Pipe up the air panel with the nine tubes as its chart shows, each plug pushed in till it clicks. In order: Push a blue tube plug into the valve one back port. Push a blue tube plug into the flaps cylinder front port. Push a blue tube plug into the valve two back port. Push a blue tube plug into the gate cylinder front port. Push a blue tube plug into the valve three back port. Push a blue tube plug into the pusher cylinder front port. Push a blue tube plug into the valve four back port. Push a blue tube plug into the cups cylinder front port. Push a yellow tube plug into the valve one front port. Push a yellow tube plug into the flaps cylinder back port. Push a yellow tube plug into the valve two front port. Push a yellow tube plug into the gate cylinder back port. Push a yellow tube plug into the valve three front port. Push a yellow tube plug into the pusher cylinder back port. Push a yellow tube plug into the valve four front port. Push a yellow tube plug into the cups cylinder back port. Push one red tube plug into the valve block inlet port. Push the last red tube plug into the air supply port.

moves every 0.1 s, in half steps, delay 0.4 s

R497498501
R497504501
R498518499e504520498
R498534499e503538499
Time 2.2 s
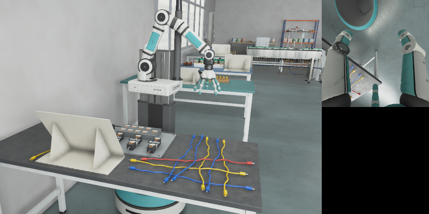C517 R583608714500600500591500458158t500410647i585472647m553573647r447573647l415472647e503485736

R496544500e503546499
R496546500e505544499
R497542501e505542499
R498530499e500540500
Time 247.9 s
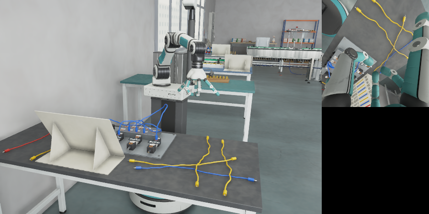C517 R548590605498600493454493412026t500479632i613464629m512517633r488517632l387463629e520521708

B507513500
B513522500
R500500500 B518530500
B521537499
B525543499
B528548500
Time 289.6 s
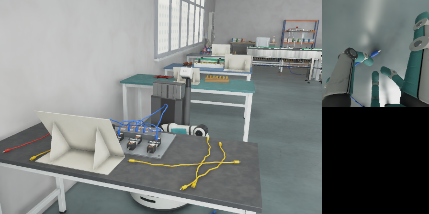C517 R617856728500600500556500417026t500479633i613463629m512517633r488517632l387463629e581701745

R500536500
R499518502500500500500
hold
R500498500
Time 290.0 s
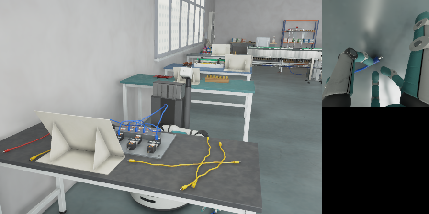C517 R617870728500600500554500416026t500479633i613463629m512517633r488517632l387463629e582714745

hold
hold
R500500500
R500502500
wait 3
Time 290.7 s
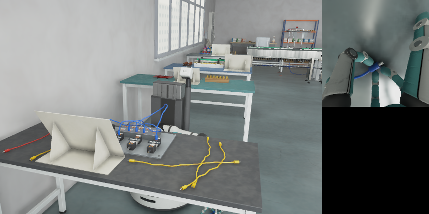C517 R617874728500600500554500416026t500479633i613463629m512517633r488517632l387463629e582717745

R500500500
R500502500
hold
Rm501500500
hold
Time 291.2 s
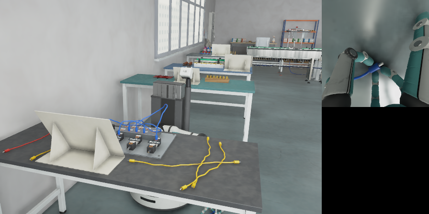C517 R617875728500600500554500416026t500479633i613463629m512517633r488517632l387463629e582717745

hold
Rt500503500m498497500r502498500
R500498500t500505500m497496500r503496500
hold
Rt500505500m497496500r503496500
Rt500505500m497496500r503496500
Rt500499500m499498500r503496500
R500498500t500503497i499500501m498497497r502497497l501501501
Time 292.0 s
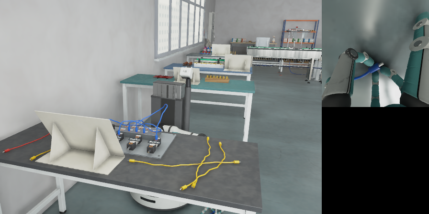C517 R617875728500600500554500416020t500483632i613463629m510515633r489515632l387463629e582717745

R500492500t500509492i495502505m495493493r505493493l505502504
R500482500t500515488i494502505m493489490r507490490l506502505
R500474500t500515488i494502505m493490491r507490490l506502505
R498470499t500514489i494502505m494490492r506489491l506502505
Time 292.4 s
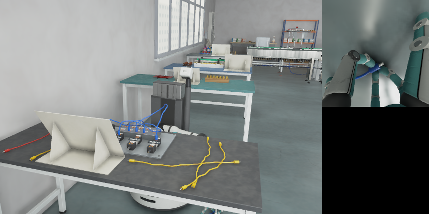C517 R617874728500600500554500416015t500484633i613463629m509512633r492512633l387463629e582717745

R500458500i494502505l506502505
R500446500i494502505l506502504
R500436500i494502504m495490493l506502504
R497432498i497501502l506502504
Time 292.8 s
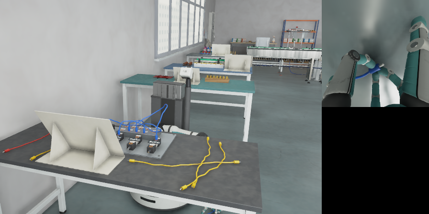C517 R617871728500600500554500416011t500487631i606465635m507511630r493511631l393465634e582712745

R496426495l507502504
R497418494i497501502l507502504
R496402491m496490493r506488491l507502504
R493388489
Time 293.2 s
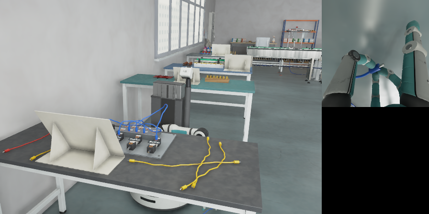C517 R616858728501600500554499416010t500487631i599468640m506511631r493511631l401468639e581700745

R491380488
R493380489
R494380487
R494378487
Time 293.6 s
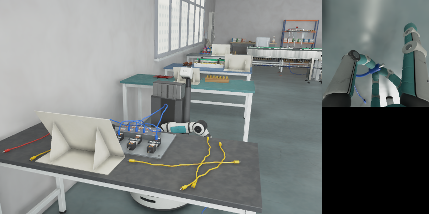C517 R616839726501600500554499416010t500487631i597469642m506510631r493511631l408470644e576681746

R493378489
R493380489r505488490l501501500
R493380489
R493380489
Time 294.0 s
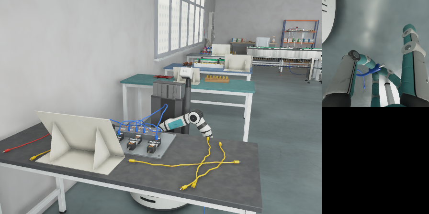C517 R614812723501600500554499416010t500487631i596469642m506510631r493511631l410471645e565660749

R494380487
R494384487m498491494r505487490
R494404490
R497430494
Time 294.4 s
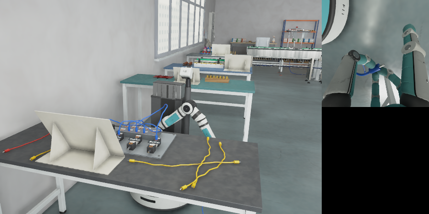C517 R612786721501600500554499416010t500487631i596469642m506510630r492511631l411471645e551645755

R499464497
hold
R500498500
hold
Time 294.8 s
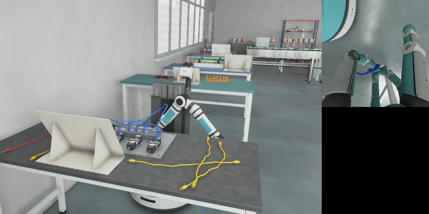C517 R611763719501600500554499416009t500487631i596469642m506509630r492511631l411471645e541637760

hold
hold
R498498499
R498492499
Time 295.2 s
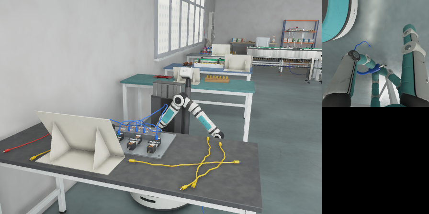C517 R611760718500600500554500416009t500487631i596469642m506510630r492511631l411471645e540636760

R499486502e503488499
R499478502e504478498
R500472500m499489494r504487490e504474498
R498468499e504470498
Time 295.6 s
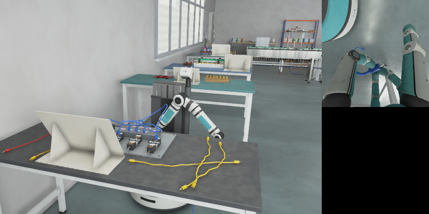C517 R611760718500600500554500416010t500486631i596469642m506511631r492511631l411471645e540636760

R498462499e504464498
R499456502e501460498
R499450502e499458502
R500446500e497458501
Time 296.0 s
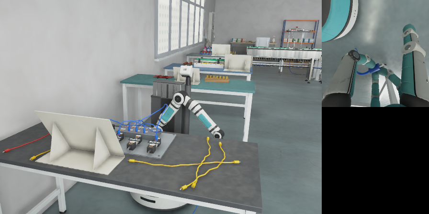C517 R611755718500600500554500416010t500486631i596469642m506511631r492511631l411471645e540630760

R500450500e500460500
R497458501m500489494e503462499
R497460501e504462498
R498458499e504462498
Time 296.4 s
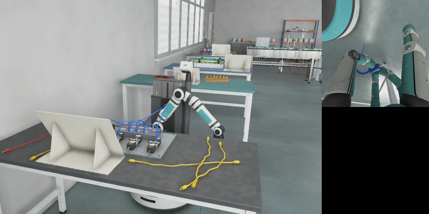C517 R611745718500600500554500416010t500486631i596469642m506511631r492511631l411471645e540621761

R500458500e503462499
R499460502e503462499
R499458502e503462499
R500458500m501489494e503462499
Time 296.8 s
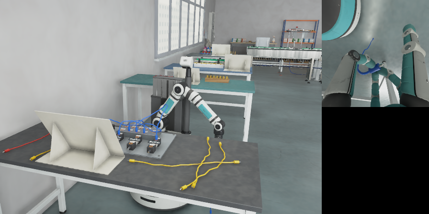C517 R611736718500600500554500416010t500486631i596469642m506511631r492511631l411471645e539612761

R498460499e504462498
R497458501e504460498
R499456502e503458499
R499456502e503460499
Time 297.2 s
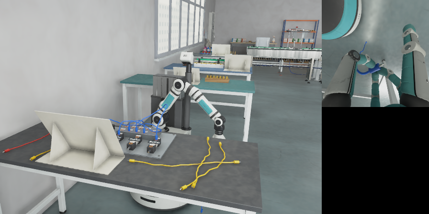C517 R611727718500600500554500416010t500486631i596469642m506511631r492511631l411471645e539603761

R498458499t499514488m502489495e504462498
R498456499e501460498
R500456500e503460499
R499458502e504462498
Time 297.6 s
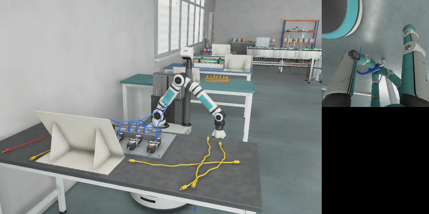C517 R611717718500600500554500416010t500486631i596469642m506511631r492511631l411471645e539594761

R497460501e504462498
R497458501e503460499
R500458500e504460498
R500456500e503460499
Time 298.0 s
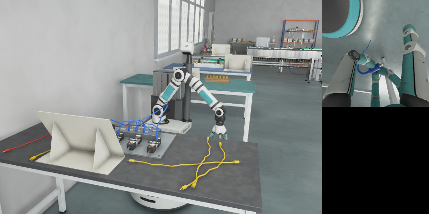C517 R611708718500600500554500416010t500486631i596469642m507511631r492511631l411471645e539585761

R497458501e503462499
R497460501e503462499
R499458502t499515488m502489496r503486490e504462498
R500456500e503460499
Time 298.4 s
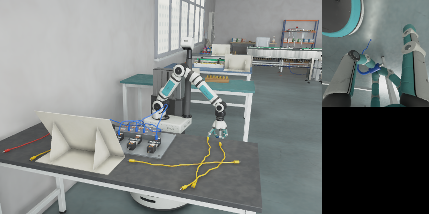C517 R611699718500600500554500416010t500486631i596469642m507511631r492511631l411471645e540575761

R498456499e503460499
R497458501e503460499
R499458502e504460498
R499456502e504460498
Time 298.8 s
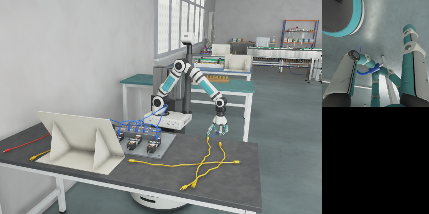C517 R611690718500600500554500416011t500486632i596469642m507511631r492511631l411471645e539566761

R497456501e504460498
R497456501e503460499
R498456499e503460499
R500458500e504462498
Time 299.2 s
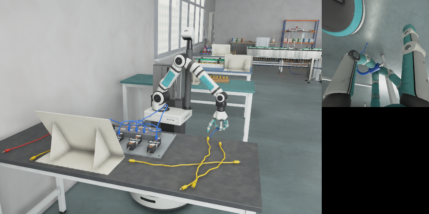C517 R611681718500600500554500416010t500486632i596469642m507511632r492511631l411471645e540557761

R499458502e504462498
R497460501t499515487m503489495r502486490e504462498
R497462501e505462496
R497468501e507464495
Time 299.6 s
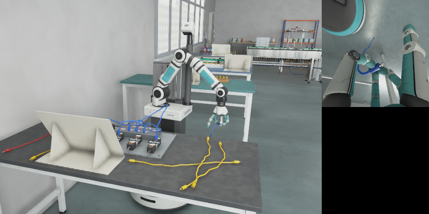C517 R611672718500600500554500416010t500486632i596469642m507510632r492511631l411471645e539548761

R500476500e506474497
R500482500e504484498
R497488501e503492499
R497492501
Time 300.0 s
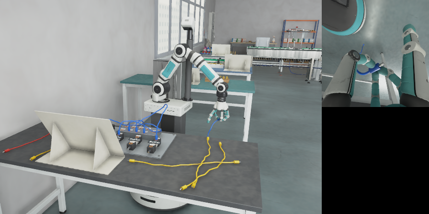C517 R611664718500600500554500416010t500486632i596469642m507510631r492511631l411471645e540541761

hold
hold
hold
hold
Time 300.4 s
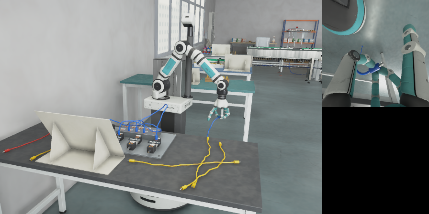C517 R611661718500600500554500416010t500486632i596469642m507510631r492511631l411471645e540536760

hold
R499488502e503492499
R497474501e503478499
R497460501t499515487m504489496r501486490e503466499
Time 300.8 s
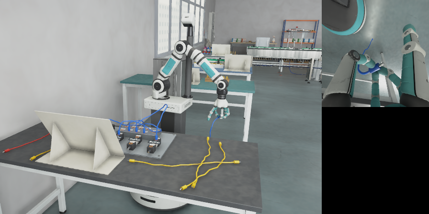C517 R611660718500600500554500416010t500486632i596469642m507510631r492511631l411471645e540537760

R497450501e500460500
R500448500e500458500
R500452500e503460499
R497456501e503462499
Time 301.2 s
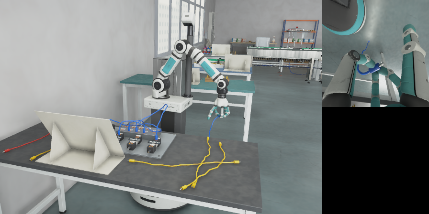C517 R611658718500600500554500416010t500486632i596469642m507510631r492511631l411471645e540534760

R497458501e503462499
R497460501e504462498
R497458501e504462498
R497458501e504462498
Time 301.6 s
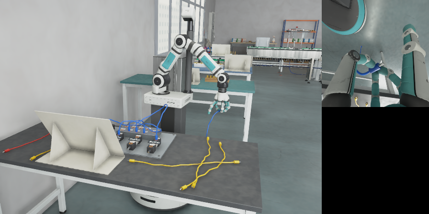C517 R611646718500600500554500416011t500486632i596469642m507510632r492511631l411471645e539522761

R499458502e504462498
R499460502e504462498
R497464501e506464497
R497476501e510472494
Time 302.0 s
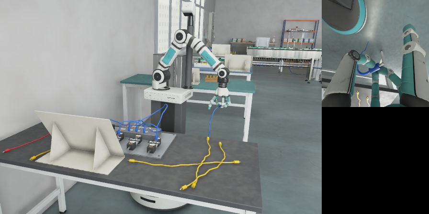C517 R611638718500600500554500416011t500486632i596469642m507510632r492511631l411471645e539516761

hold
hold
hold
hold
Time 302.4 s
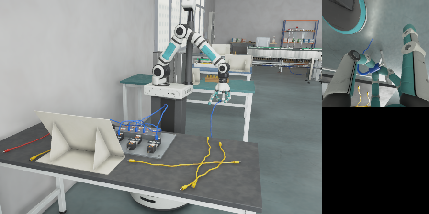C517 R611630718500600500554500416011t500486632i596469642m507510632r492511631l411471645e540507761

hold
hold
hold
hold
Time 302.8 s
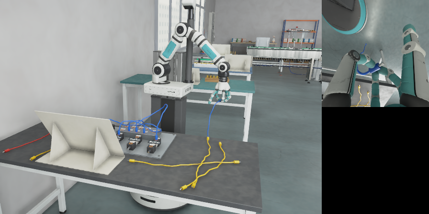C517 R611629718500600500554500416011t500486632i596469642m507510632r492511631l411471645e540505760

hold
hold
Rm505489496r500486491
hold
